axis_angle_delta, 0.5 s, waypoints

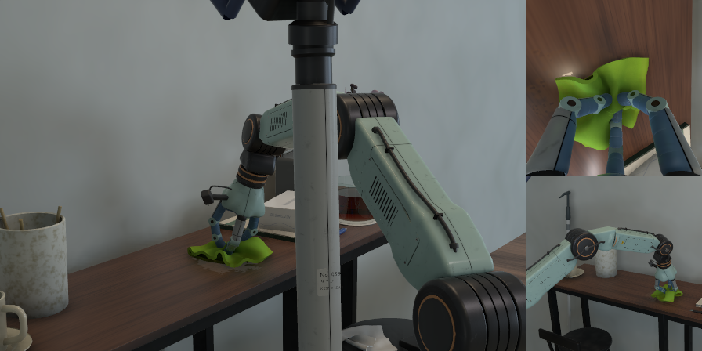R 648 255 1018, 19 28 -94, 98 -7 17, 8, tips 0 -11 143, 11 6 143, -8 8 143. Camera -1041 400 1539, 97 -12 -22, -13 -99 -1

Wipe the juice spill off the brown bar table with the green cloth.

position: -1.5 5.4 -0.4; rotation: 0.69 -0.60 -0.40 0.2; gripper: 0.0; thumb: 0.0 1.6 -0.9; index: -2.2 -1.2 -1.5; middle: 1.8 -1.4 -1.4
